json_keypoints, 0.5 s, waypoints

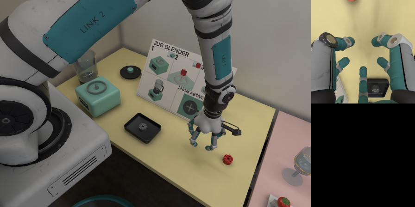R 516 -183 84, 0 0 -100, -66 75 0, 64, tips 0 -40 147, 38 -12 147, 24 32 146, -23 33 147, -38 -12 146. Base. Camera 39 -332 718, 55 46 -70, 67 -74 3
{"arm": {"points": [516.2, -183.1, 203.9, 543.9, -214.3, 83.8, 488.6, -151.3, 83.9], "thumb": [0.0, -39.9, 146.7], "index": [37.8, -12.3, 146.6], "middle": [23.7, 32.2, 146.5], "ring": [-23.2, 32.5, 146.8], "little": [-37.6, -12.1, 146.4]}, "base": [0.0, 0.0, 0.000]}

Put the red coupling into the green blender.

{"arm": {"points": [554.0, -295.1, 194.3, 581.9, -327.1, 74.4, 526.6, -264.0, 74.1], "thumb": [0.0, -39.7, 146.2], "index": [38.1, -12.7, 146.3], "middle": [23.9, 32.7, 146.4], "ring": [-23.2, 31.8, 146.9], "little": [-37.8, -12.3, 146.1]}}
